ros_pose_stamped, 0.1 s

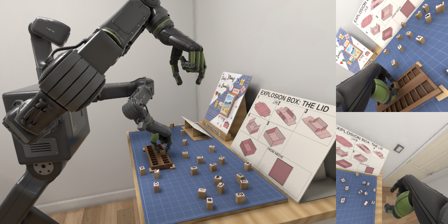R 486 -244 377, -1 0 -100, 94 -34 -1, 21, tips 15 22 124, 16 72 125, 6 44 74, -10 40 66, -22 39 60. L 409 42 57, -2 19 -98, -99 -14 -1, 9, tips 16 -29 124, 16 -62 126, 6 -44 70, -10 -41 62, -22 -40 56. Base. Camera 386 -859 456, 6 96 -26, 99 -8 -7
right_pose: {position: {x: 0.4858, y: -0.2441, z: 0.3765}, orientation: {x: -0.820, y: -0.572, z: 0.002, w: 0.003}}
right_gripper: {position: 0.0212}
right_thumb: {thumb_x: 0.0147, thumb_y: 0.0216, thumb_z: 0.1243}
right_index: {index_x: 0.0155, index_y: 0.0719, index_z: 0.1249}
right_middle: {middle_x: 0.0060, middle_y: 0.0438, middle_z: 0.0741}
right_ring: {ring_x: -0.0100, ring_y: 0.0400, ring_z: 0.0661}
right_little: {little_x: -0.0215, little_y: 0.0394, little_z: 0.0596}
left_pose: {position: {x: 0.4086, y: 0.0422, z: 0.0569}, orientation: {x: -0.751, y: 0.654, z: 0.069, w: 0.064}}
left_gripper: {position: 0.0094}
left_thumb: {thumb_x: 0.0155, thumb_y: -0.0286, thumb_z: 0.1241}
left_index: {index_x: 0.0157, index_y: -0.0623, index_z: 0.1257}
left_middle: {middle_x: 0.0060, middle_y: -0.0437, middle_z: 0.0701}
left_ring: {ring_x: -0.0099, ring_y: -0.0410, ring_z: 0.0619}
left_little: {little_x: -0.0216, little_y: -0.0397, little_z: 0.0563}
base: {forward: 0.0000, left: 0.0000, turn_left: 0.000}

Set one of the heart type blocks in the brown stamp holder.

right_pose: {position: {x: 0.4861, y: -0.2441, z: 0.3760}, orientation: {x: -0.820, y: -0.572, z: 0.002, w: 0.002}}
right_gripper: {position: 0.0210}
right_thumb: {thumb_x: 0.0147, thumb_y: 0.0215, thumb_z: 0.1243}
right_index: {index_x: 0.0153, index_y: 0.0721, index_z: 0.1249}
right_middle: {middle_x: 0.0060, middle_y: 0.0438, middle_z: 0.0742}
right_ring: {ring_x: -0.0101, ring_y: 0.0398, ring_z: 0.0661}
right_little: {little_x: -0.0213, little_y: 0.0395, little_z: 0.0597}
left_pose: {position: {x: 0.4089, y: 0.0428, z: 0.0539}, orientation: {x: -0.751, y: 0.653, z: 0.070, w: 0.064}}
left_gripper: {position: 0.0000}
left_thumb: {thumb_x: 0.0150, thumb_y: -0.0314, thumb_z: 0.1234}
left_index: {index_x: 0.0158, index_y: -0.0591, index_z: 0.1250}
left_middle: {middle_x: 0.0058, middle_y: -0.0437, middle_z: 0.0702}
left_ring: {ring_x: -0.0100, ring_y: -0.0405, ring_z: 0.0623}
left_little: {little_x: -0.0212, little_y: -0.0401, little_z: 0.0558}
